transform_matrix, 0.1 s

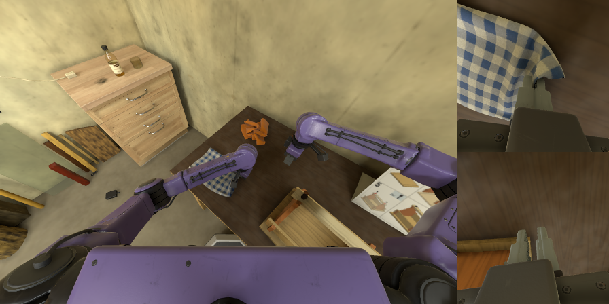R 458 -258 151, 0 0 -100, 76 -65 0, 14. L 435 -33 36, 8 13 -99, -51 -85 -16, 5. Base. Head 0 56. Camera 121 0 710, 56 0 -83, 1 -100 0
right matrix: 0.648 0.762 0.003 0.458 0.762 -0.648 -0.003 -0.258 0.000 0.005 -1.000 0.151; gripper: 0.014
left matrix: 0.857 -0.509 0.085 0.435 -0.516 -0.846 0.131 -0.033 0.005 -0.156 -0.988 0.036; gripper: 0.005
base: 0.000 0.000 0.000
head: 0.006 0.979

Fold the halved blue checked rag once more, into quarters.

right matrix: 0.648 0.762 0.003 0.457 0.762 -0.648 -0.004 -0.258 -0.001 0.005 -1.000 0.151
left matrix: 0.852 -0.518 0.077 0.437 -0.524 -0.843 0.122 -0.031 0.002 -0.145 -0.989 0.038; gripper: 0.003
base: 0.000 0.000 0.001
